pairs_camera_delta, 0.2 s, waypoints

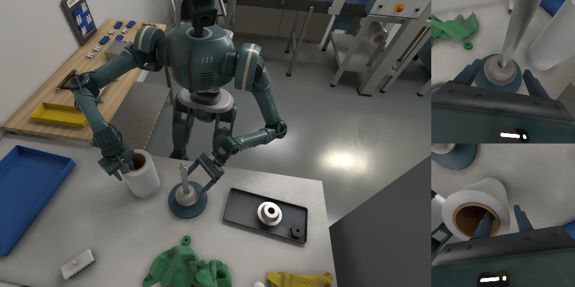R -341 110 851, -4 61 79, -63 60 -49, 46. L -85 159 904, -68 72 13, -60 -65 47, 92. Base. Camera 938, 3 -60 -80

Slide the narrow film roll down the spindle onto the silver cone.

R: position x=+0 y=+2 z=+3 rotation rx=+0.0 ry=+0.4 rz=-0.3 | L: position x=+1 y=-1 z=-1 rotation rx=-0.1 ry=+0.1 rz=-0.2 | base forward=+0 left=+0 turn_left=+0.0
